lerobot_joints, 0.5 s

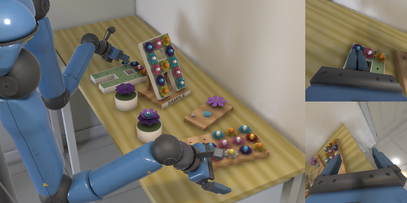R joints 9 0 122 18 -76 -170, 568 -229 129, 74 18 -65, -11 -92 -38, 94. L joints 62 1 109 26 -64 149, 394 622 73, 67 42 -61, 53 -85 0, 8. Torso joints 685. Base. Camera 252 -1011 922, 13 82 -55, 98 -17 -2
{"right_j1.pos": 9.4, "right_j2.pos": 0.4, "right_j3.pos": 121.8, "right_j4.pos": 17.9, "right_j5.pos": -76.0, "right_j6.pos": -170.0, "right_grip.pos": 100, "left_j1.pos": 62.2, "left_j2.pos": 0.7, "left_j3.pos": 109.2, "left_j4.pos": 26.0, "left_j5.pos": -64.2, "left_j6.pos": 148.6, "left_grip.pos": 9, "t1.pos": 685.2, "forward.pos": 0.0, "left.pos": 0.0, "turn_left.pos": 0.0}

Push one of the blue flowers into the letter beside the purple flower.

{"right_j1.pos": 9.3, "right_j2.pos": 0.5, "right_j3.pos": 121.8, "right_j4.pos": 17.7, "right_j5.pos": -76.0, "right_j6.pos": -169.9, "right_grip.pos": 100, "left_j1.pos": 62.2, "left_j2.pos": 0.0, "left_j3.pos": 104.9, "left_j4.pos": 27.1, "left_j5.pos": -59.8, "left_j6.pos": 146.2, "left_grip.pos": 9, "t1.pos": 685.1, "forward.pos": 0.1, "left.pos": 0.0, "turn_left.pos": 0.0}
